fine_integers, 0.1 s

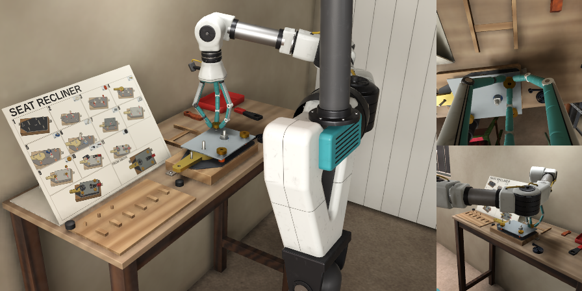R 538 -383 73, -5 -4 -100, -56 -83 6, 22, tips 0 -16 198, 14 8 198, -17 11 199. Base. Camera -307 791 708, 52 -73 -44, -81 -58 1
53766,-38260,7319,29539,-9071,-545,2198,0,-1567,19825,1387,786,19792,-1737,1101,19850,0,0,0

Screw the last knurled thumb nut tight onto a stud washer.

53531,-38352,7268,25168,-18165,-795,721,-100,-667,19525,-725,692,19189,1063,-399,18650,-4,14,1
